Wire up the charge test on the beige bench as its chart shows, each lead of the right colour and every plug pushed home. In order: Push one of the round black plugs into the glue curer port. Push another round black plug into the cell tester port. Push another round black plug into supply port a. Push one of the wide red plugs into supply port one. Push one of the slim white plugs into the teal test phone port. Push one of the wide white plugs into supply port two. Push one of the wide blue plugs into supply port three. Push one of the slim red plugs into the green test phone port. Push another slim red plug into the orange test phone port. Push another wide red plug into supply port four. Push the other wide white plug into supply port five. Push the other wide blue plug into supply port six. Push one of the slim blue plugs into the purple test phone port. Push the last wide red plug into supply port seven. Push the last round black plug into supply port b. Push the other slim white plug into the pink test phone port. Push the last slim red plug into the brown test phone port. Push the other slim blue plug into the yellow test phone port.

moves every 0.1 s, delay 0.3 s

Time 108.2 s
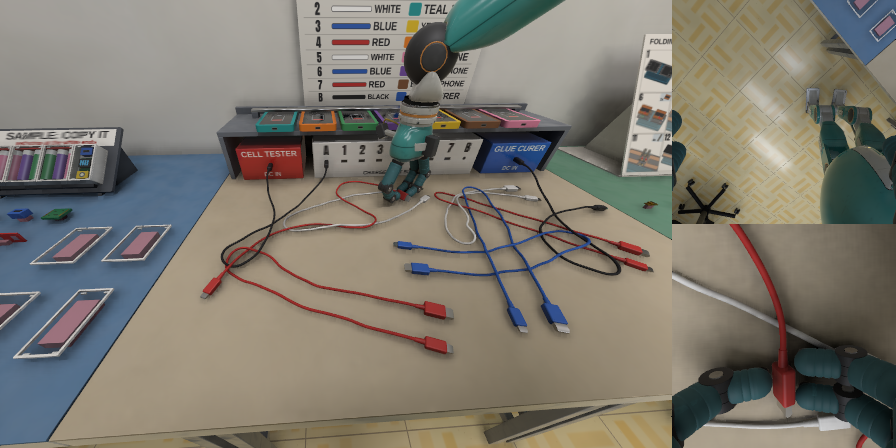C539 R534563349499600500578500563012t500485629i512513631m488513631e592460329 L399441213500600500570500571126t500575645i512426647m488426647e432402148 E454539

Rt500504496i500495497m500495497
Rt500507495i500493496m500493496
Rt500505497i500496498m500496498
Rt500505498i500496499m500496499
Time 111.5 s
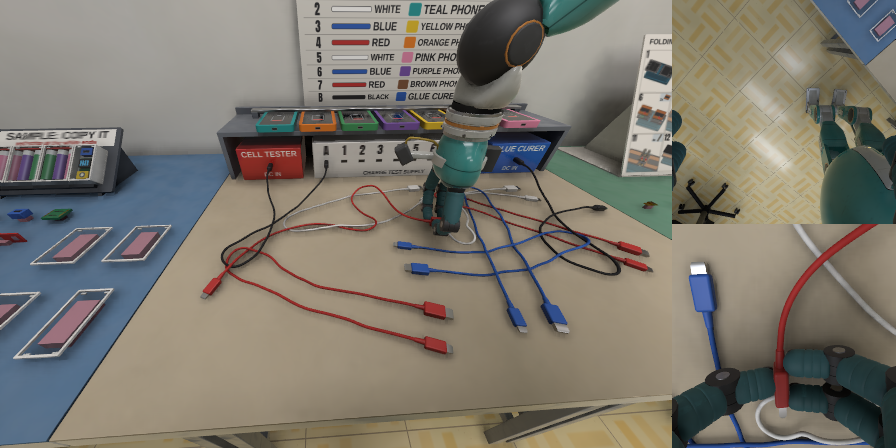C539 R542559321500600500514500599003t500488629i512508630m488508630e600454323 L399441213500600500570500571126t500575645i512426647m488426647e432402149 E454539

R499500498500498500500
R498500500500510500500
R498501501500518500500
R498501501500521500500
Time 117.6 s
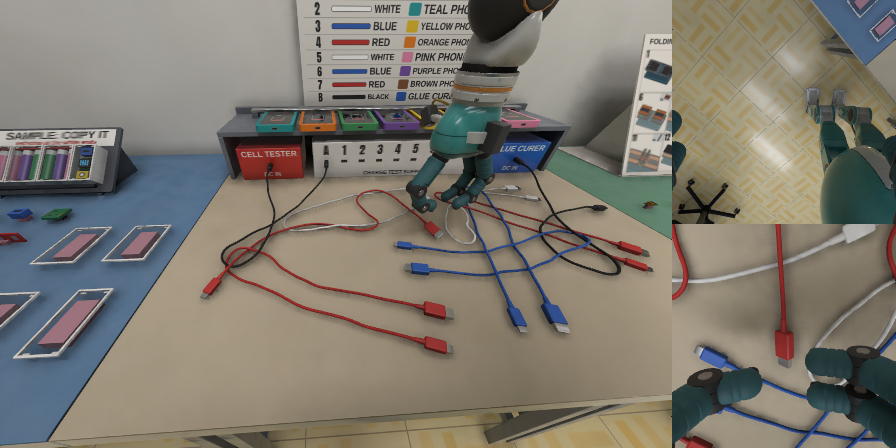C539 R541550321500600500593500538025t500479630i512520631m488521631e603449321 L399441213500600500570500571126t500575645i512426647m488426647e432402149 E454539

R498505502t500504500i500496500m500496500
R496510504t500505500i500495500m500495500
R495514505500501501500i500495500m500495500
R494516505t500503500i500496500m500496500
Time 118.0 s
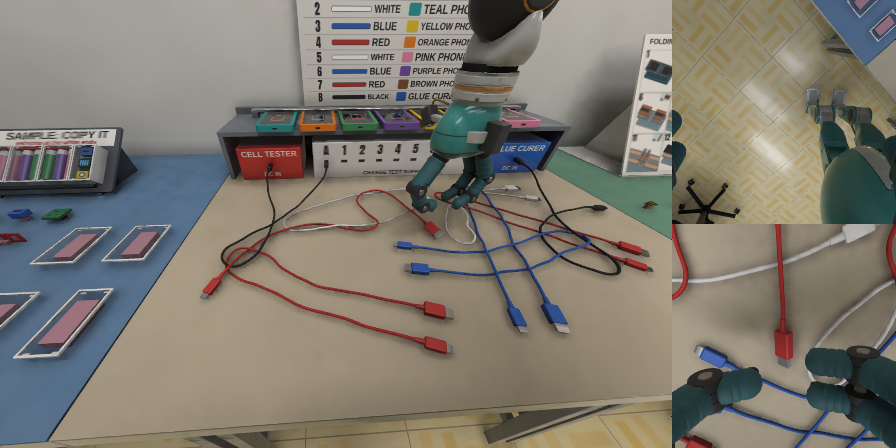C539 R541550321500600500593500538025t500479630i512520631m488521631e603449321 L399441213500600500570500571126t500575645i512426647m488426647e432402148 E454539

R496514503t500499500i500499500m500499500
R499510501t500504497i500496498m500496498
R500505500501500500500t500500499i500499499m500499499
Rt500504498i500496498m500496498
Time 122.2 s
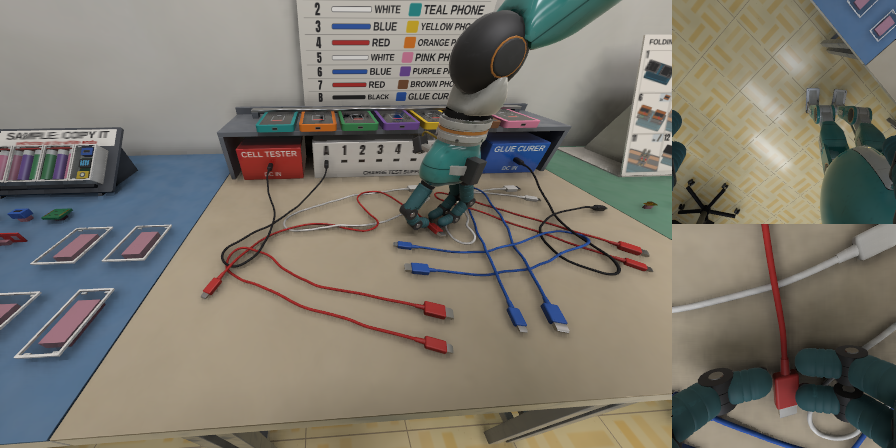C539 R541562325500600500593500537014t500484629i512515631m488516631e600456324 L399441213500600500570500571126t500575645i512426647m488426647e432402149 E454539

Rm500498499
Rm500498499
Rm500497499
hold
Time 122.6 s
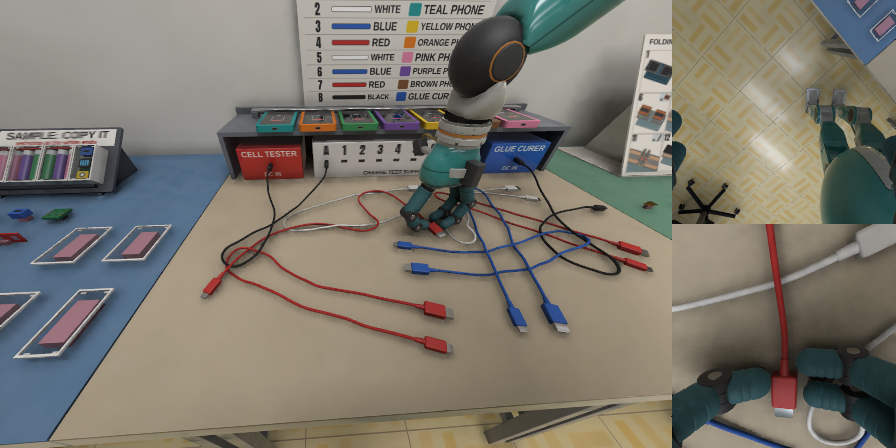C539 R542563325500600500593500537016t500484630i512515631m488519632e599456324 L399441213500600500570500571126t500575645i512426647m488426647e432402149 E454539

Rm500496500
Rt500504500i500496500m500499500
Rt500505500i500495500
Ri500495500
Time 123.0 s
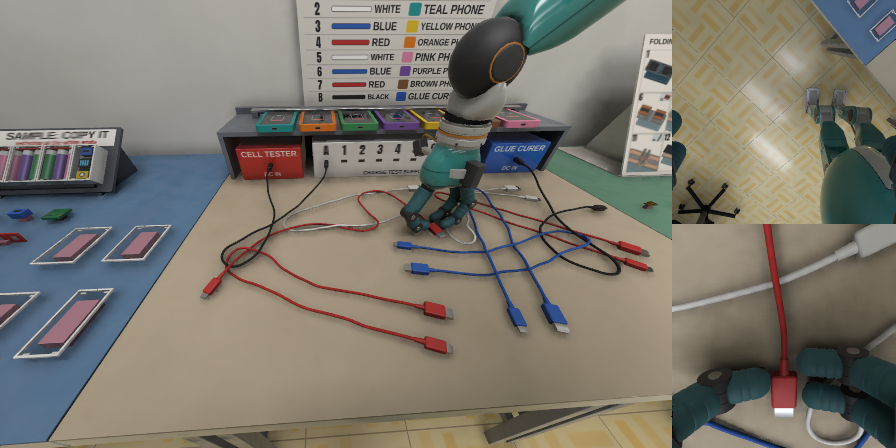C539 R542563325500600500593500537016t500484630i512515631m488518631e599456324 L399441213500600500570500571126t500575645i512426647m488426647e432402149 E454539

Rt500504500i500495500
Rt500501498i500497499m500497499
Rt500508494i500492495m500491496
Rt500514490i500487492m500486493
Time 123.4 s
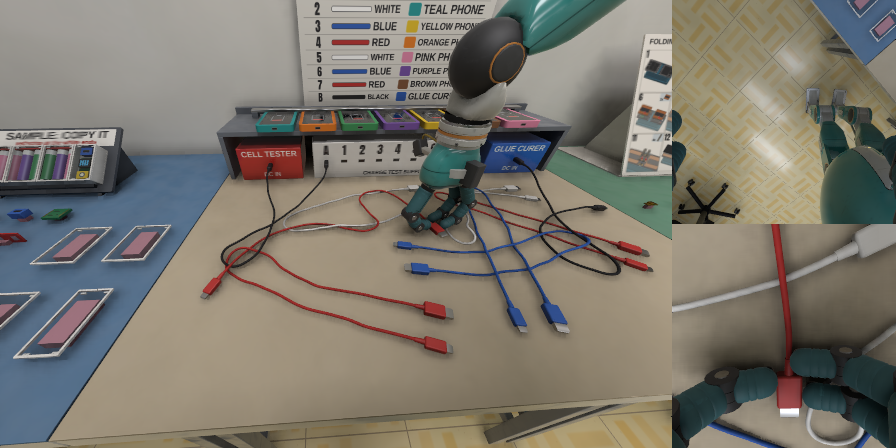C539 R542563325500600500593500537010t500488630i512511631m488518631e599456324 L399441213500600500570500571126t500575645i512426647m488426647e432402149 E454539

Rt500515490i500487492m500485493
hold
R499501500
Ri500486492
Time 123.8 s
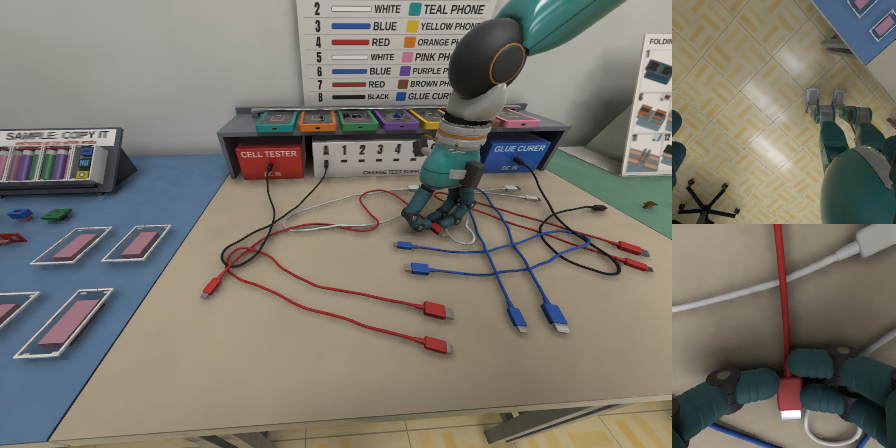C539 R542563325500600500593500537008t500489629i512510630m488516630e599456324 L399440213500600500570500571126t500575645i512426647m488426647e432402149 E454539

hold
R499500500
R499497500
R499493500
R500486500
R500482500
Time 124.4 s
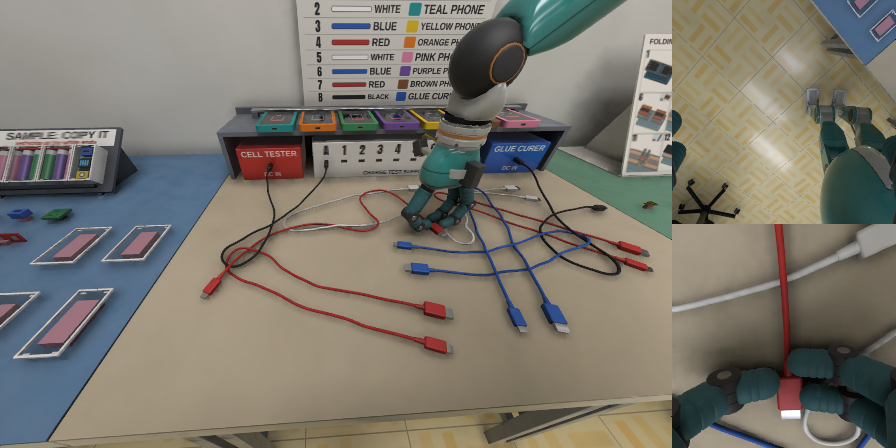C539 R542563325500600500593500537007t500489629i512510631m488516630e599456324 L399440213500600500570500571126t500575645i512426647m488426647e432402149 E454539

R500481500
R500482500
R500486499
R500490500
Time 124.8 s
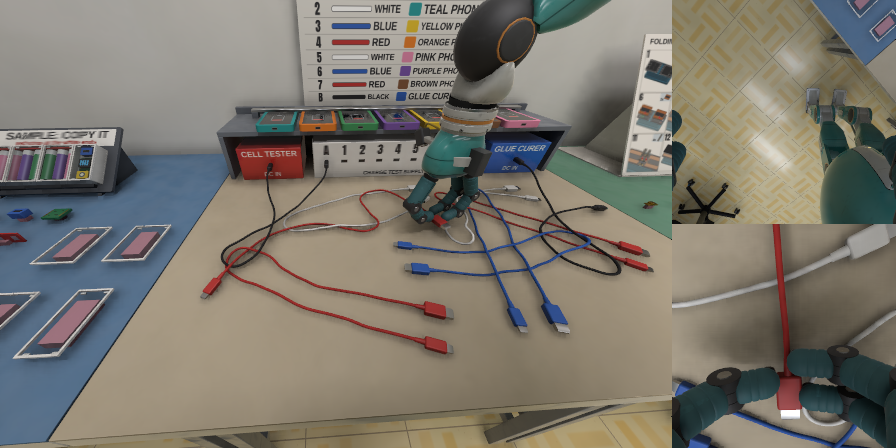C539 R541558325500600500593500537007t500489629i512510631m488516630e601453323 L399440213500600500570500571126t500575645i512426647m488426647e432402148 E454539

R500495500
R500498500
hold
hold
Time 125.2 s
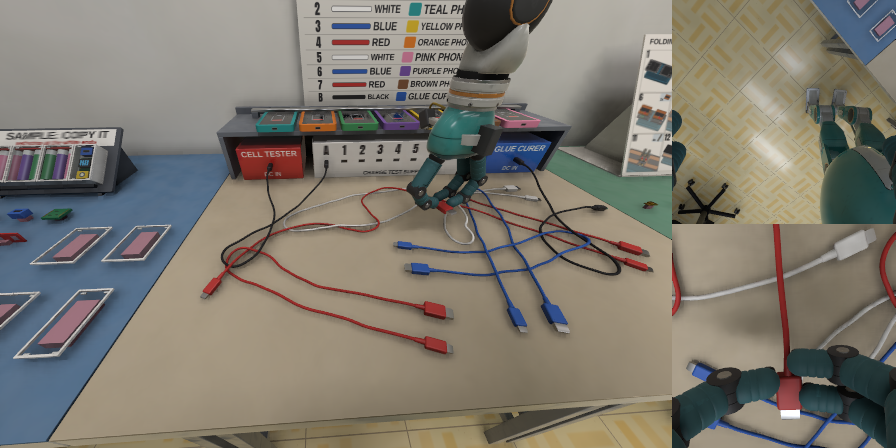C539 R541551325500600500593500537007t500489629i512510631m488516630e603450321 L399440213500600500570500571126t500575645i512426647m488426647e432402149 E454539

R498500501500495500500
R494499502500488500500
R490498503500480500500
R487498503500472500500
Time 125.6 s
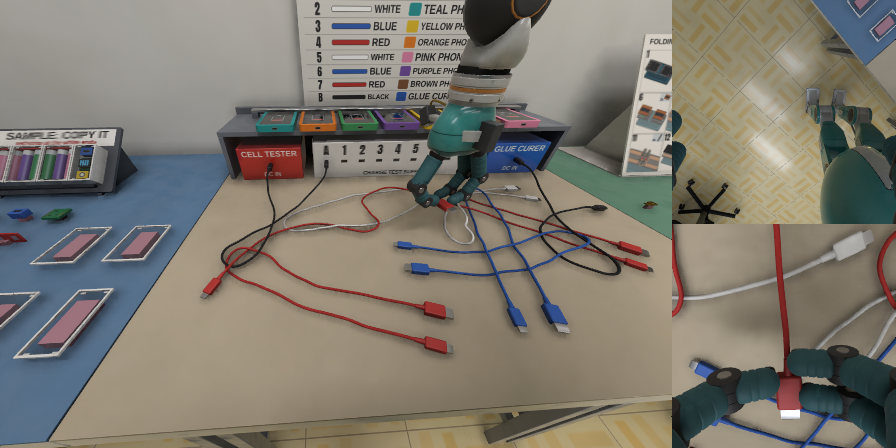C539 R541551325500600500593500538007t500489629i512510631m488516630e603449321 L399440213500600500570500571126t500575645i512426647m488426647e432402148 E454539

R484497504500466500500
R481496505500462500500e487505509
R480496505500460500500e483503510
R481497506500459500500e484505509
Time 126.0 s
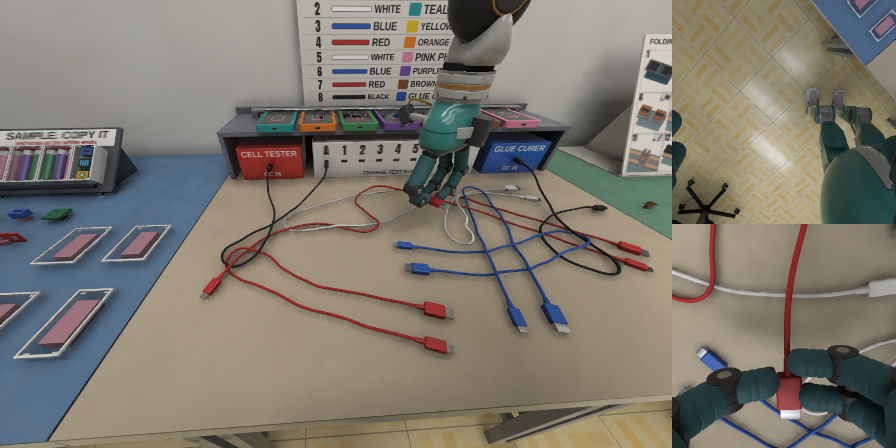C539 R537550326500600500574500567007t500489629i512510631m488516630e601451322 L399440213500600500570500571126t500575645i512426647m488426647e432402148 E454539

R481498507500459500500
R480496509500459500500
R481498509500459500500
R480499510500459500500
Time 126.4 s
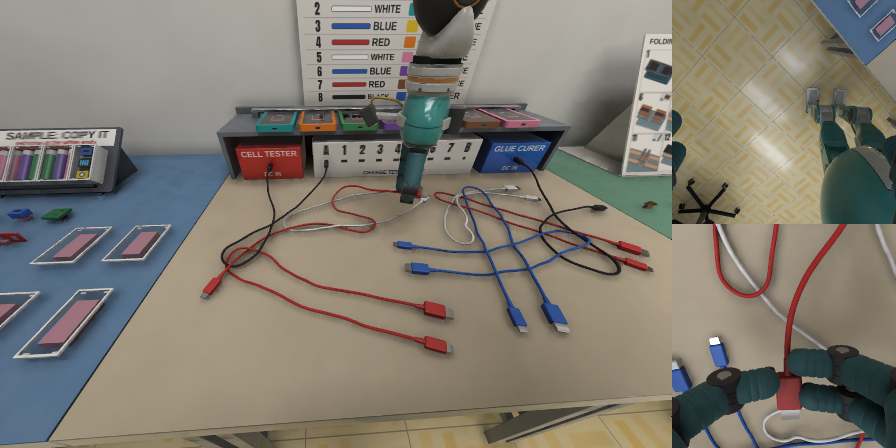C540 R528549329500600500523500597007t500489629i512510631m488516630e595453327 L399441213500600500570500571126t500575645i512426647m488426647e432402149 E454539

R481499511500459500500
R481499511500459500500
R482498512500459500500
R482498513500459500500e484502505
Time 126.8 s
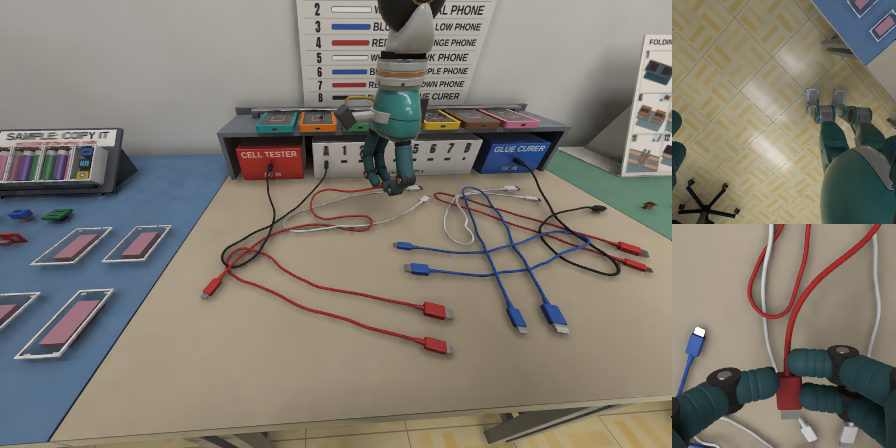C539 R520548333501600500463500593007t500489629i512510631m488516630e588457330 L399441213500600500570500571126t500575645i512426647m488426647e432402149 E454539

R485499515499460500500e486500504
R488498517499461500500
R492500517499465500500
R493500517499470500500
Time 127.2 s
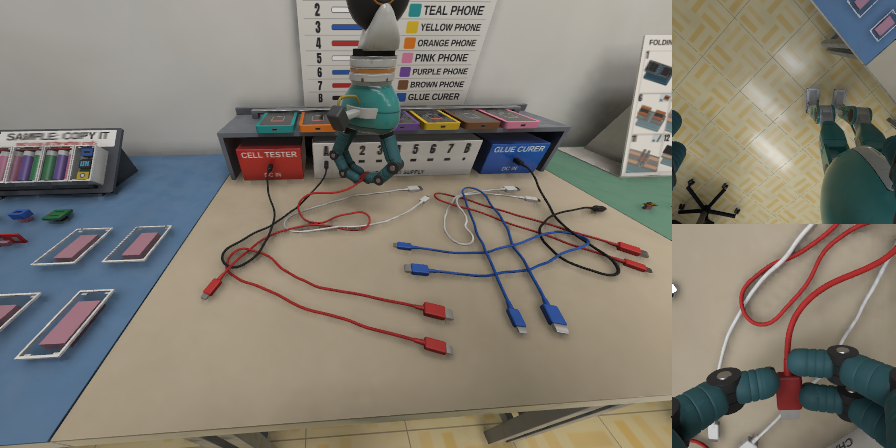C539 R512547339500600500416500554007t500489629i512510631m488516630e581459333 L399441213500600500570500571126t500575645i512426647m488426647e433402148 E454539

R495503519500476500500
R496507522500482500500
R497511526500490500500
R498514528500496500500
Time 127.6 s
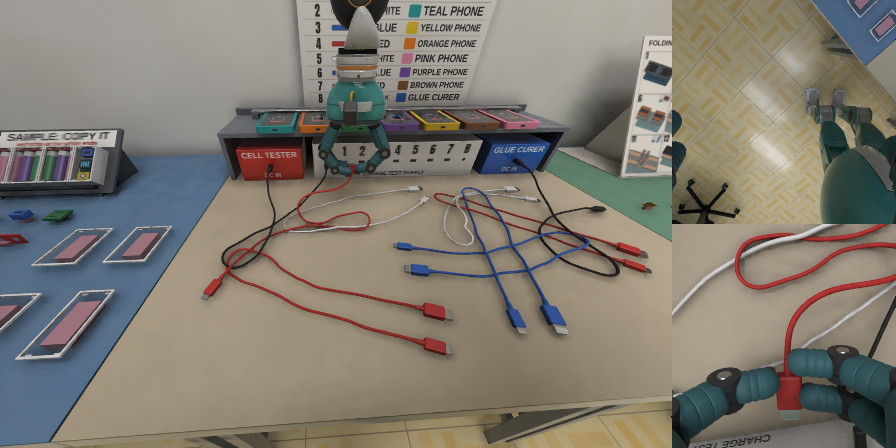C539 R508548346501600499400501508007t500489629i512510631m488516630e577460334 L399441213500600500570500571126t500575645i512426647m488426647e433402149 E454539

R498512522
R499508515
hold
R500501502
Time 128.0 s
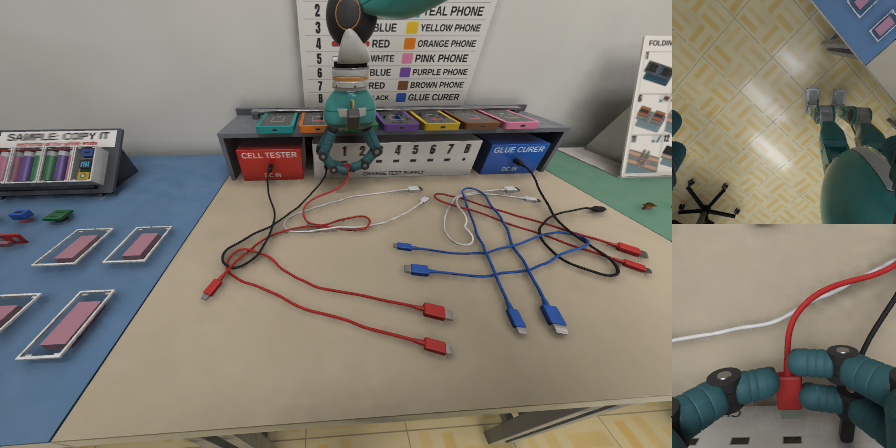C539 R508553357502600498400502494007t500489629i512510631m488516630e573464335 L399441213500600500570500571126t500575645i512426647m488426647e433402148 E454539

hold
hold
R500500502
R499500505
R499500506500500499500
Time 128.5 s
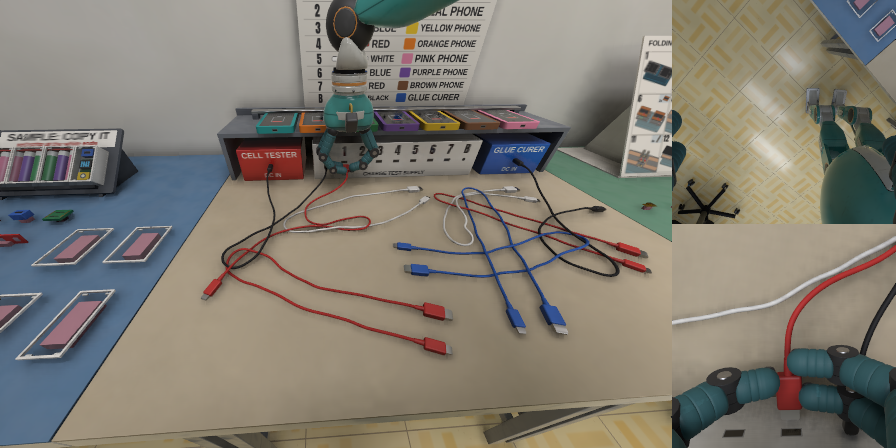C539 R507554360502600499400501495007t500489629i512510631m488516630e571466336 L399441213500600500570500571126t500575645i512426647m488426647e433402149 E454539

R499501506
hold
hold
hold
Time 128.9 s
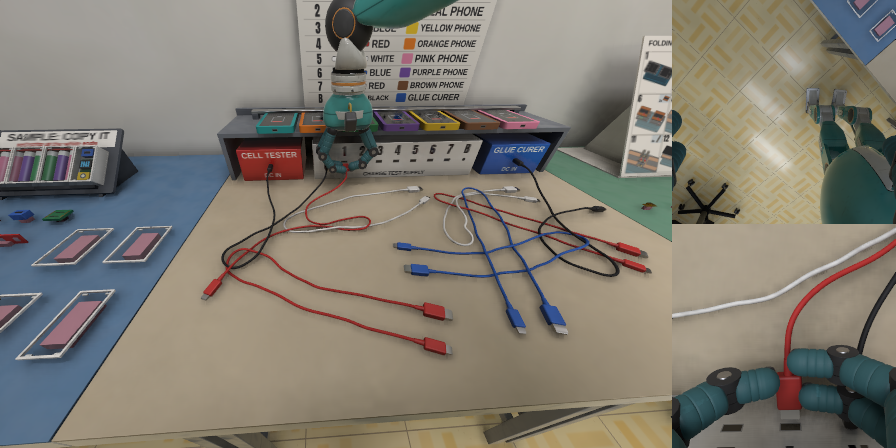C539 R507554362502600499400502495007t500489629i512510631m488516630e570466336 L399441213500600500570500571126t500575645i512426647m488426647e433402149 E454539

R501501502499500499500
R501501503
R501502504
R501502504
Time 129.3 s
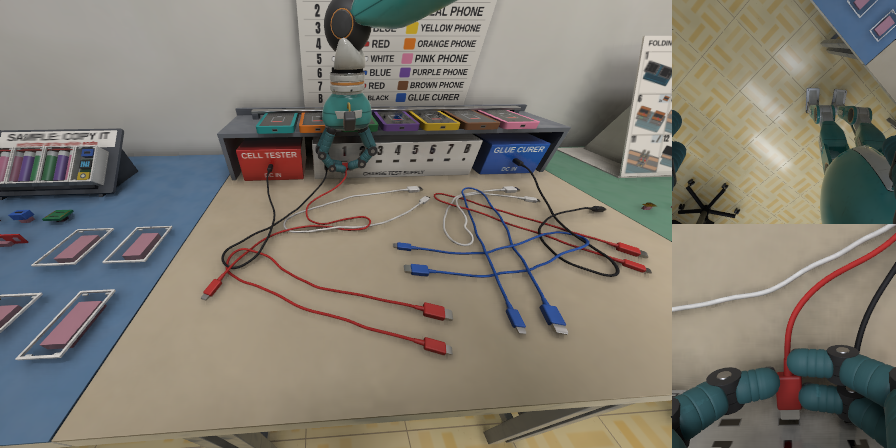C539 R507554363502600499400502494007t500489629i512510631m488516630e569467336 L399441213500600500570500571126t500575645i512426647m488426647e433402149 E454539

R501502504
R500502504
R500502505
R500502507
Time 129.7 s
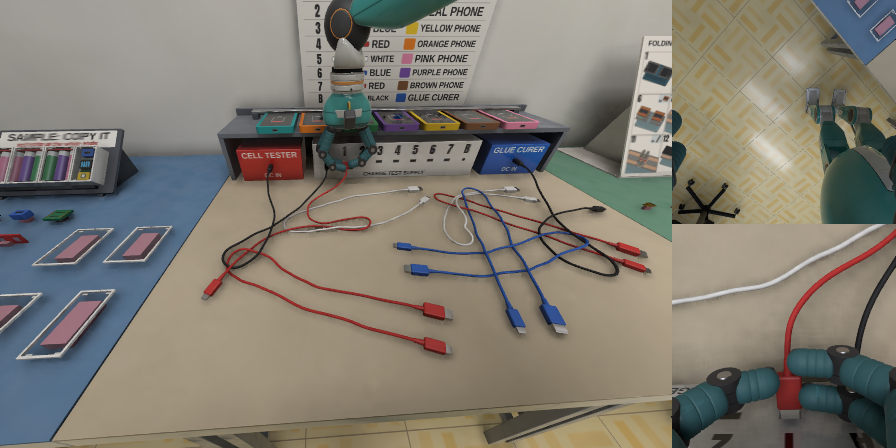C539 R507554364502600498400502494007t500489629i512510631m488516630e569467336 L399441213500600500570500571126t500575645i512426647m488426647e433402149 E454539

R500502508
R500502509
R500502510t500516489i500486491m500486493
R500503511
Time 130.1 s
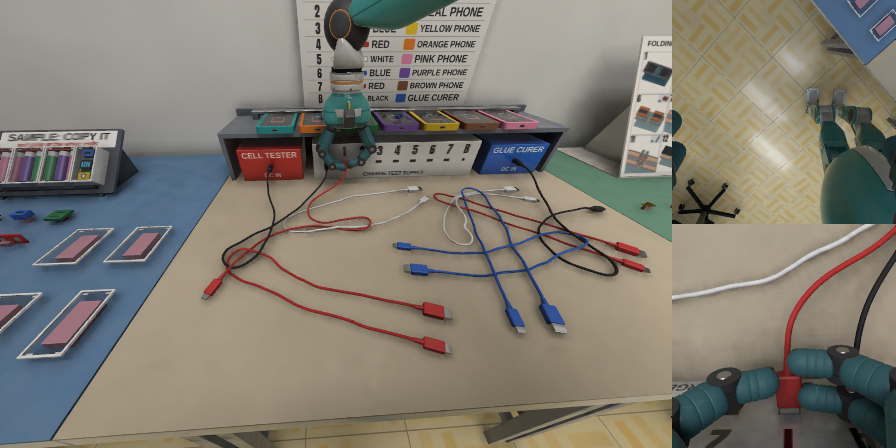C539 R507554365502600498400502494007t500489629i512510631m488516630e568467336 L399441213500600500570500571126t500575645i512426647m488426647e433402149 E454539

hold
hold
hold
R501502504500500499500
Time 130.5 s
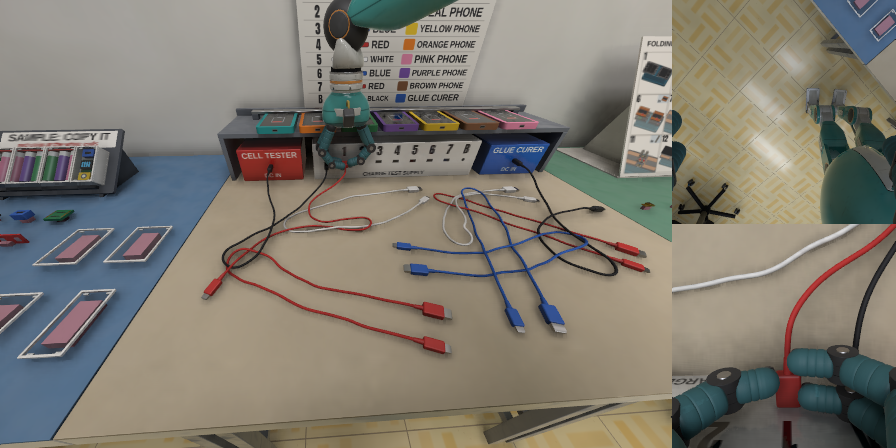C539 R507554367502600498400502494007t500489630i512510631m488515630e567468336 L399441213500600500570500571126t500575645i512426647m488426647e433402149 E454539

R501501501t500511492i500491494m500490495
R500501500499500499500t500500498i500500498m500497499
R500500500t500493500i500507499m500502500
R501494498t500492501i500508500m500503501e500493501
R501488494t500493501m500502501
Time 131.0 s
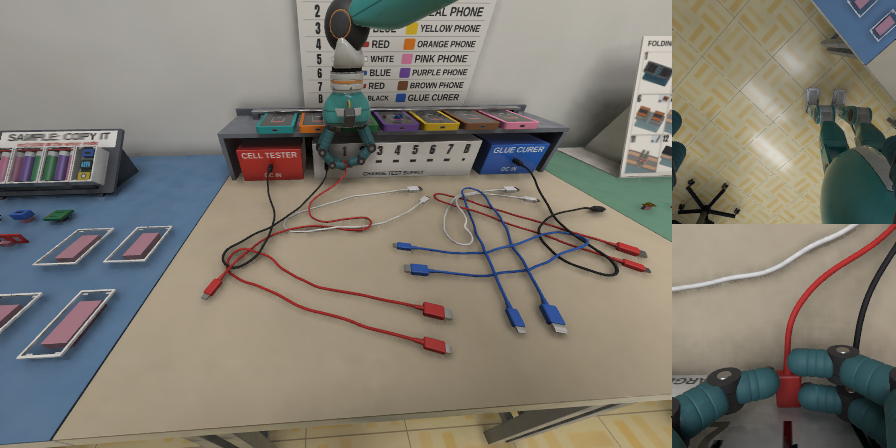C539 R507554366502600498400502494007t500489629i512510631m488516630e568468336 L399441213500600500570500571126t500575645i512426647m488426647e433402149 E454539

R502485484500501500500t500496500i500505500m500502500
R506486476500503500500
R517492475500509500500i500501500m500501500
R528496479500517500500
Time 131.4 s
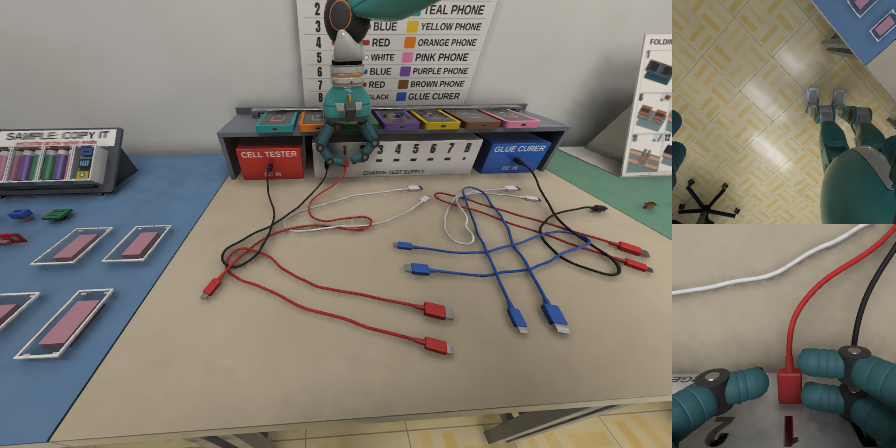C539 R507551365503600497400503493019t500481630i512517630m488518631e569465336 L399441213500600500570500571126t500575645i512426647m488426647e432402149 E454539

R542498483500526500500
R552499485501532500500
R555500486501535500500
R553501487501534500500
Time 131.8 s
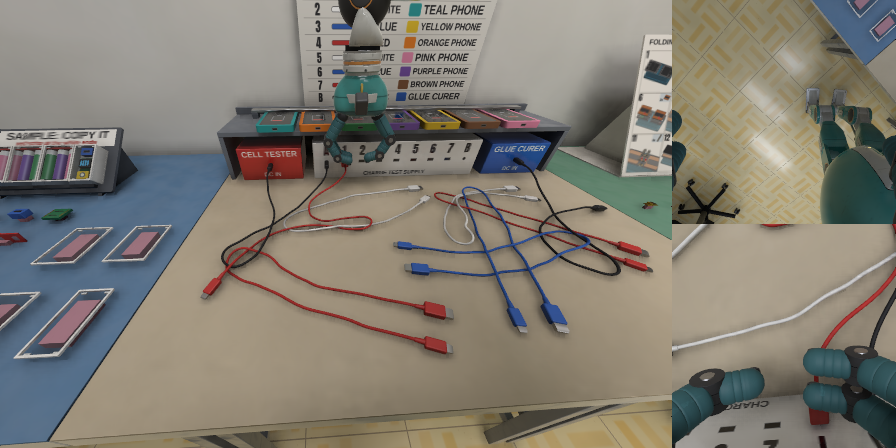C539 R514547355502600498400502508022t500480629i512519630m488519631e579460334 L399441213500600500570500571126t500575645i512426647m488426647e432402149 E454539

R544502489501528500500
R533504492500521500500
R520508495500513500500
R509510498500506500500
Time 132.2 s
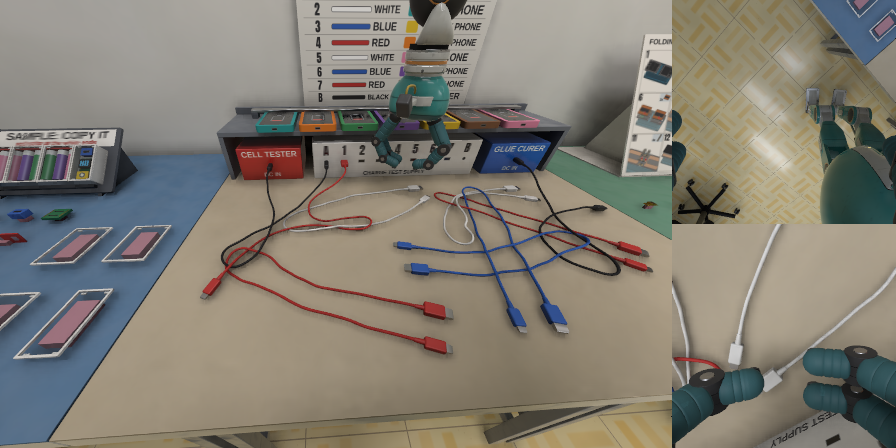C539 R537546349501600499416501555022t500480629i512519631m488519631e597451325 L399441213500600500570500571126t500575645i512426647m488426647e432402149 E454539

R503507499
R500503500
hold
hold
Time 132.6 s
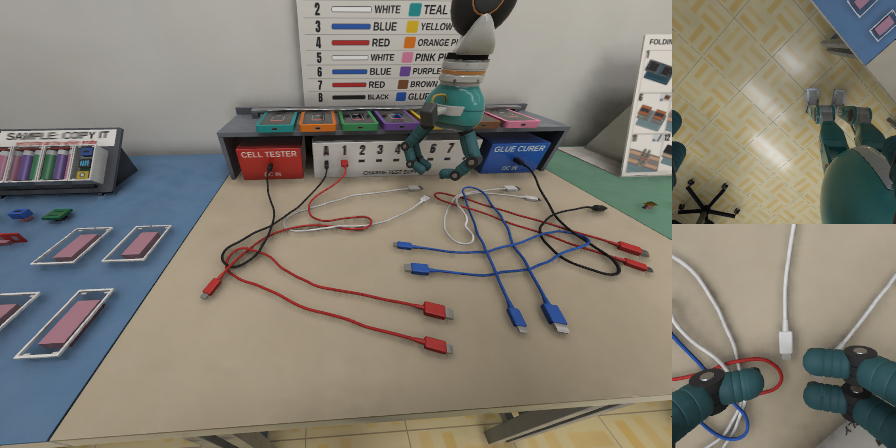C539 R546549346500600500430500571022t500480629i512519631m488519631e603448320 L399441213500600500570500571126t500575645i512426647m488426647e432402149 E454539

R498508499
R496517498500499500500
R495524497500498500500
R494528498500497500500
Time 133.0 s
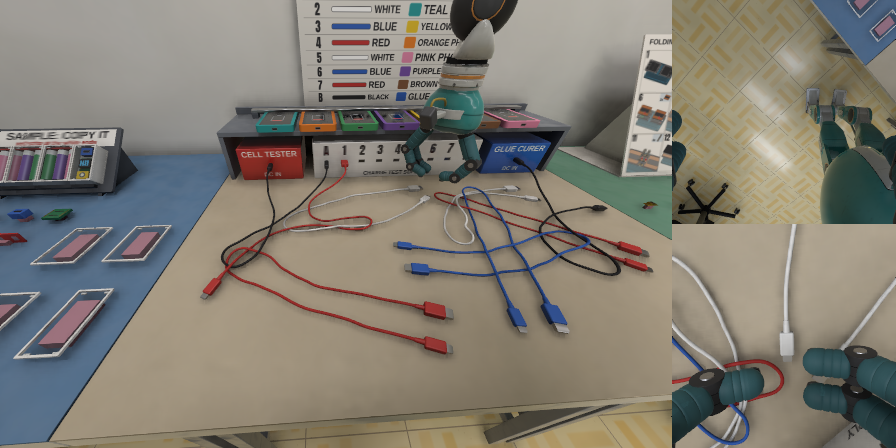C539 R546550346500600500430500571022t500480629i512519631m488519631e603449320 L399441213500600500570500571126t500575645i512426647m488426647e432402148 E454539

R496524498
R499517499
R500508500
hold
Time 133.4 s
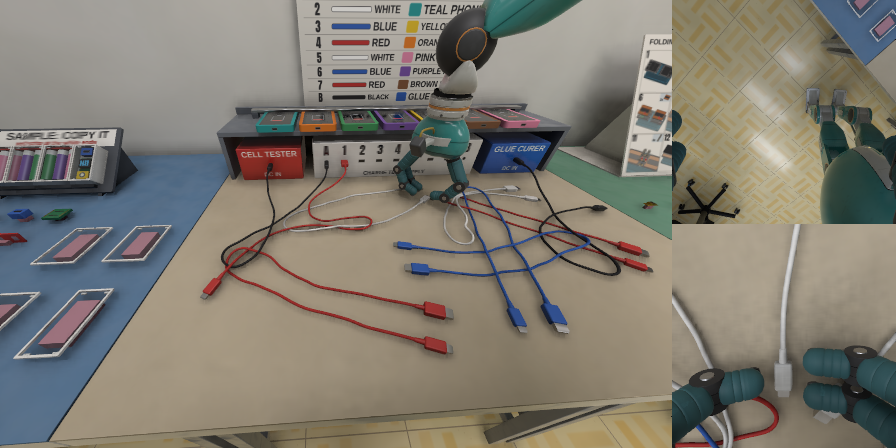C539 R544561345500600499428501569022t500480629i512519631m488519631e599454324 L399441213500600500570500571126t500575645i512426647m488426647e432402149 E454539

hold
Ri500501501
Rt500505501i500497501m500497501
Rt500504499i500498500m500498500
Rt500510495i500493497m500493497
Rt500514491i500488494m500488494
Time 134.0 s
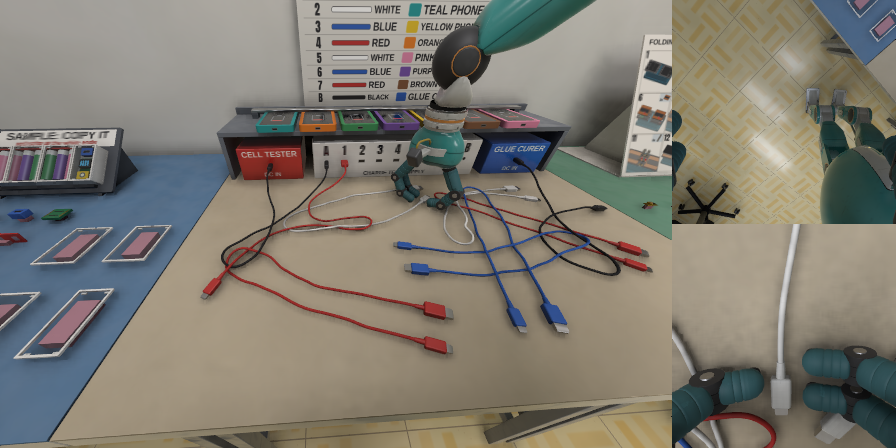C539 R544564345500600500428500569022t500480629i512518630m488518630e598457325 L399441213500600500570500571126t500575645i512426647m488426647e432402149 E454539

hold
Rt500507497i500493498m500492497
Rt500504499i500497500m500494499
Rt500503500i500498500m500496499
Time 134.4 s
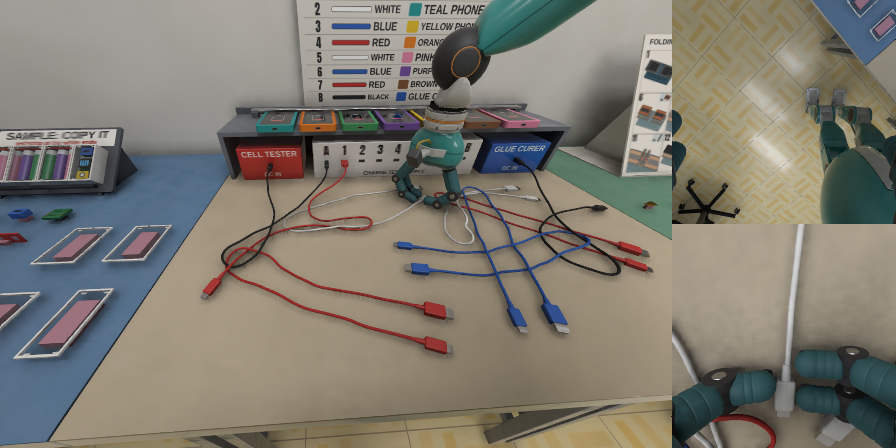C539 R544564345500600499428501569007t500488626i512512628m488513628e598457325 L399441213500600500570500571126t500575645i512426647m488426647e432402149 E454539

Rt500504499i500497499m500494498
Rt500510496i500492497m500490496
Rt500513493i500490495m500487494
Rt500513492i500489494
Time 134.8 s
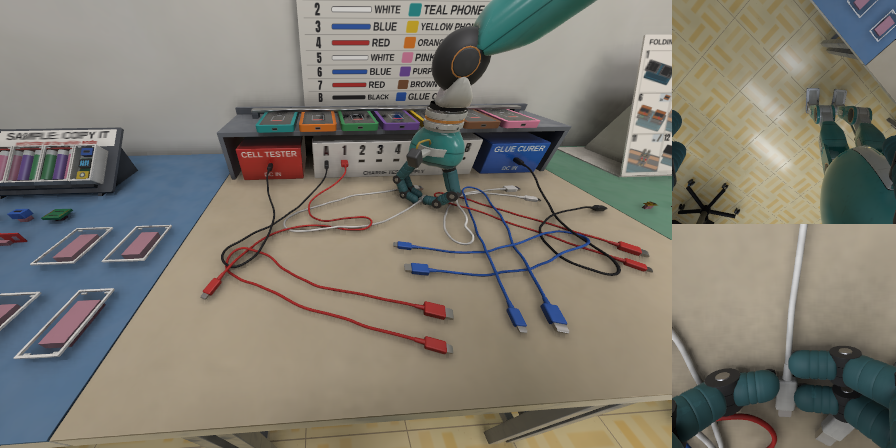C539 R544564345500600500428501569006t500489627i512511629m488513629e598457325 L399441213500600500570500571126t500575645i512426647m488426647e432402149 E454539

R500500500t500514492m500486493
R500497500i500488494
R500492500t500514491
R500486500t500514490i500488493m500485492
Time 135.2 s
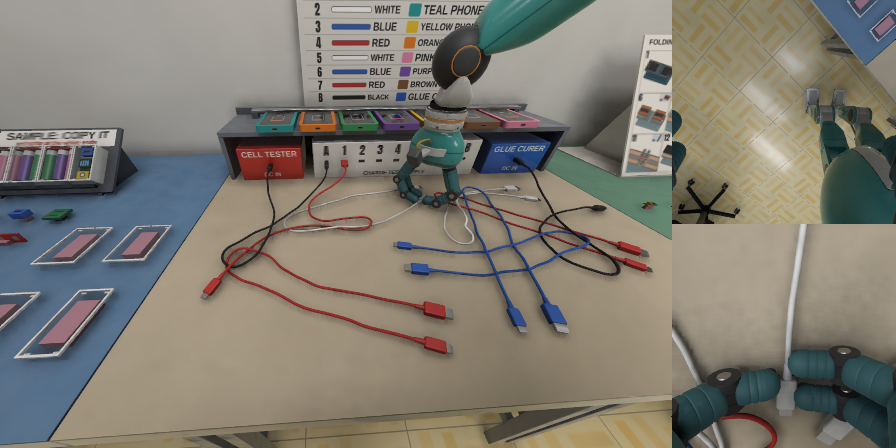C539 R544564345500600500428501569006t500489627i512510629m488513630e598457325 L399441213500600500570500571126t500575645i512426647m488426647e432402149 E454539

R500481500
R500480500
R500482500
R500486500
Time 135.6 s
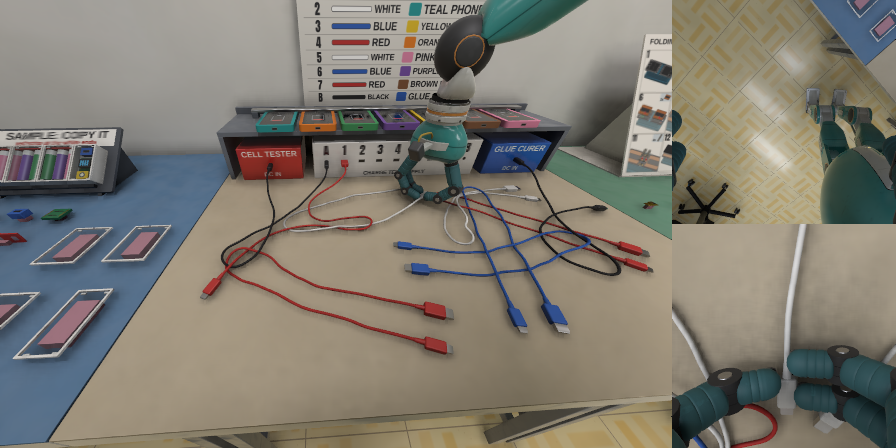C540 R544560344500600499428501569005t500490628i512510630m488513631e599455324 L399441213500600500570500571126t500575645i512426647m488426647e432402148 E454539

R500489500
R500494500
hold
hold
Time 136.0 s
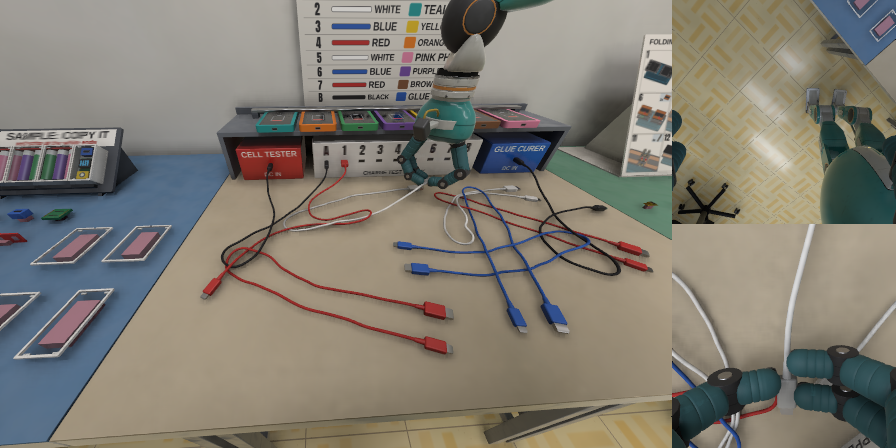C539 R544553345500600500428500569005t500489628i512510630m488513631e601451322 L399441213500600500570500571126t500575645i512426647m488426647e432402148 E454539

hold
R499494500
R497487498500499500500
R488484493500495500500
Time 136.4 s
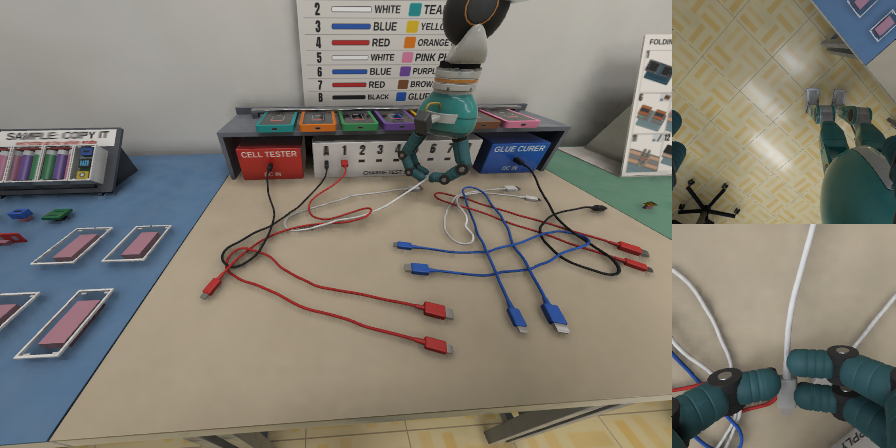C539 R544551345500600499428501569005t500489628i512510630m488513631e602450322 L399441213500600500570500571126t500575645i512426647m488426647e432402148 E454539

R478484488500492500500
R467484484500488500500e484501510
R459484482500485500500
R453484484501484500500
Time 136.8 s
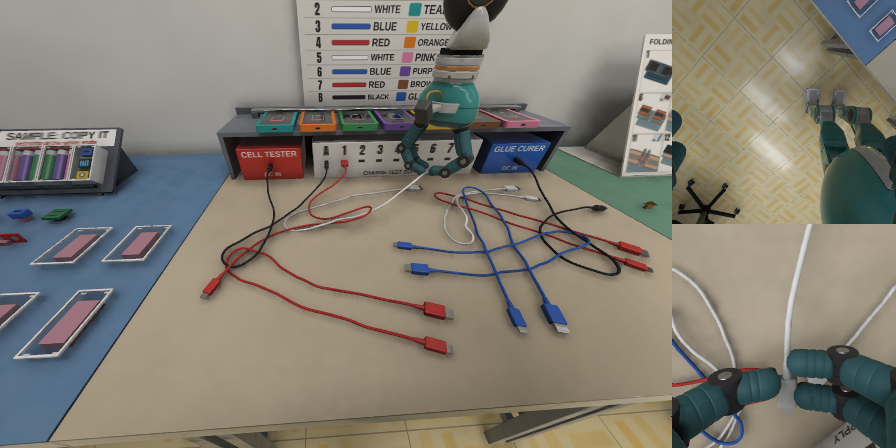C539 R542547343500600500426500567005t500489628i512510630m488513631e602449321 L399441213500600500570500571126t500575645i512426647m488426647e432402149 E454539

R451485487500483500500
R447484492500482500500
R445484496500483500500
R445485499500483500500
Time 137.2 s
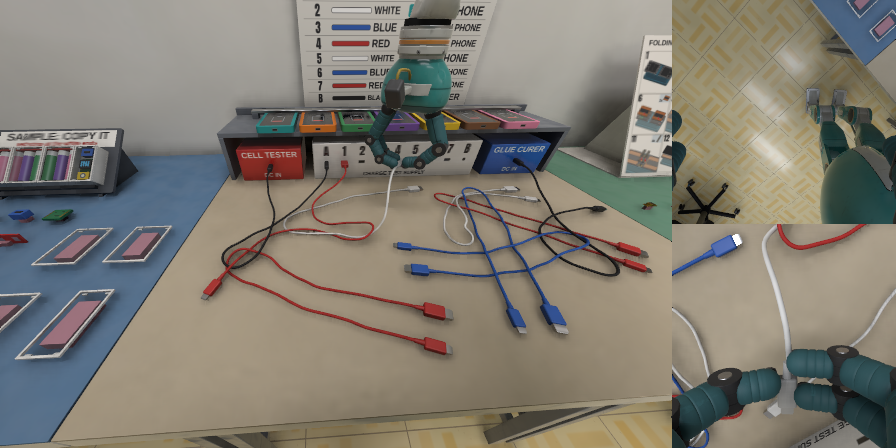C539 R525540337500600500413500550005t500490628i512510630m488513631e593451327 L399441213500600500570500571126t500575645i512426647m488426647e433402149 E454539

R446486502500482500500
R452489505500484500500
R459494509500486500500e460503503
R464500515501487500500
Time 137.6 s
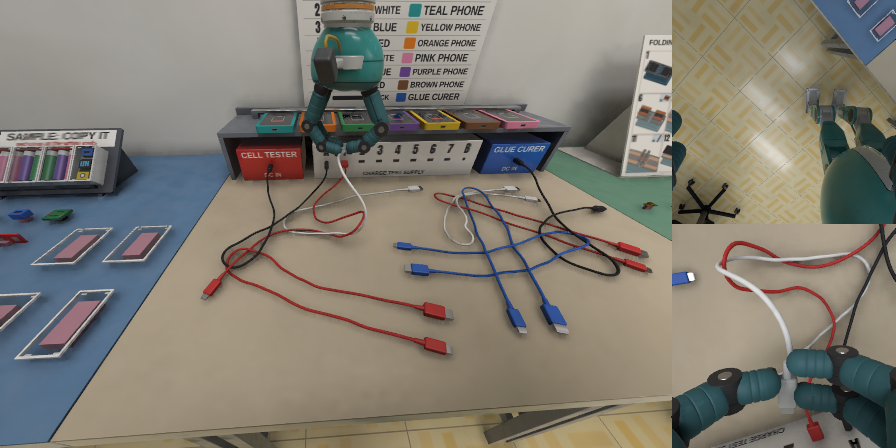C539 R501533335500600500403500526005t500490628i512510630m488513631e574456335 L399441213500600500570500571126t500575645i512426647m488426647e433402149 E454539

R466503521501488499500
R470506526501489499500
R474507529501491500500
R484509531501494500500
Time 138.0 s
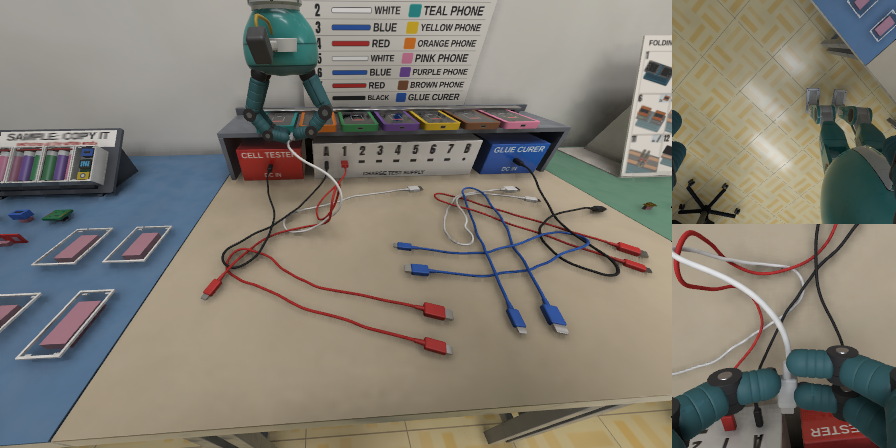C539 R482530339501600501400501503005t500490628i512510630m488513631e556458337 L399441213500600500570500571126t500575645i512426647m488426647e433402148 E454539

R492509531
R497507525
R499505517
R500502509
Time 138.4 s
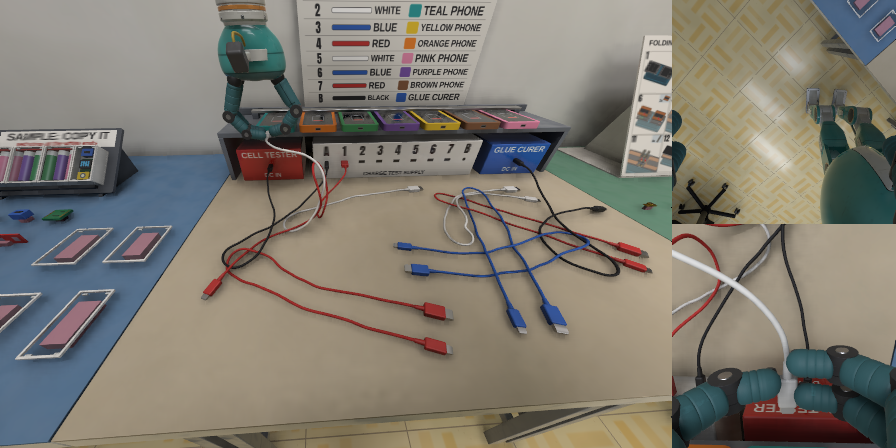C539 R472533351502600501401503490005t500490628i512510630m488513631e543463336 L399441213500600500570500571126t500575645i512426647m488426647e433402149 E454539

R500501502501500500500
R500500500
hold
hold
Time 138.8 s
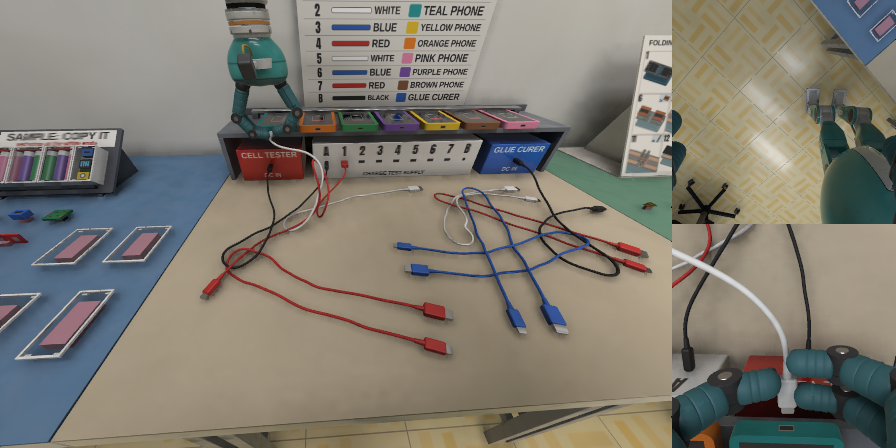C539 R471535359502600502401503489005t500490628i512510630m488513631e540465335 L399441213500600500570500571126t500575645i512426647m488426647e433402148 E454539

hold
hold
hold
hold
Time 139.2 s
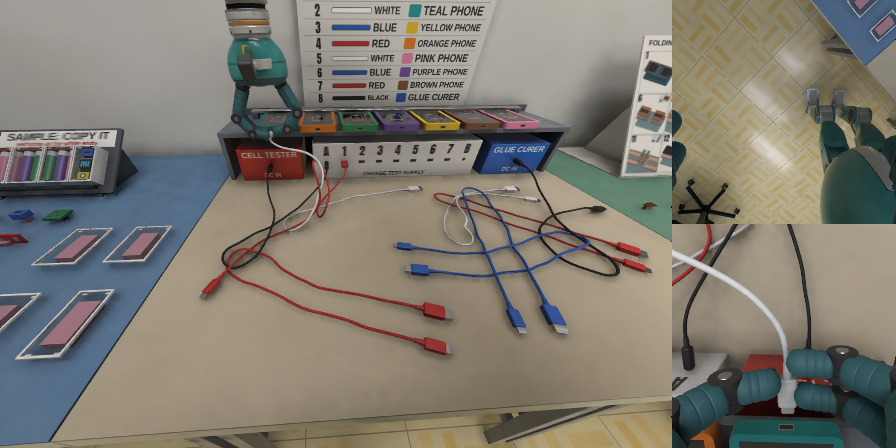C539 R471536359502600502401503489005t500490628i512510630m488513631e540465335 L399441213500600500570500571126t500575645i512426647m488426647e433402149 E454539

R500499504500501500500
R500499507501502500500
R499500507
R499501505
